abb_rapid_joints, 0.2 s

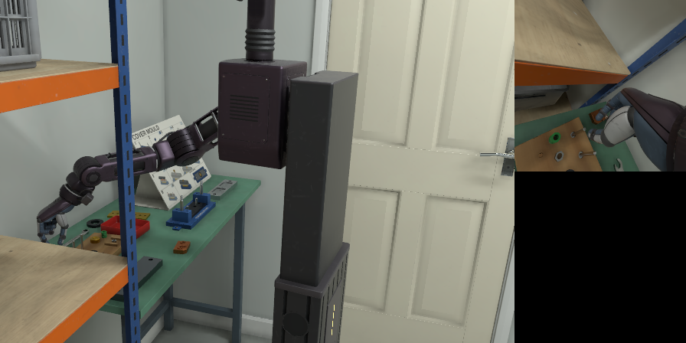R joints 51 -3 -71 61 34 -51 21, 532 165 108, 0 0 -100, 74 67 0, 9, tips 12 24 105, 13 54 105, 5 37 62, -8 34 55, -18 33 50. Torso joints 798. Base. Camera -370 1015 663, 36 -88 -30, -92 -39 4
MoveAbsJ [50.9,-2.8,-71.4,60.9,34.1,-51.1,21.3], vmax, fine, tool0;
g_MoveTo 8.8;
Set_thumb [12.5,23.9,104.7];
Set_index [12.9,54.0,105.4];
Set_middle [5.4,36.7,62.5];
Set_ring [-8.3,33.9,55.3];
Set_little [-18.1,33.1,49.8];
Set_torso [798.0];
Set_base [0.0,0.0,0.0];

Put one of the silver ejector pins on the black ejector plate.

MoveAbsJ [51.7,-3.1,-76.3,57.8,36.1,-46.6,23.1], vmax, fine, tool0;
g_MoveTo 8.9;
Set_thumb [13.2,23.9,104.5];
Set_index [12.7,54.4,105.4];
Set_middle [5.3,36.7,62.7];
Set_ring [-8.3,33.9,54.9];
Set_little [-18.0,33.1,49.8];
Set_base [-0.2,0.1,0.0];
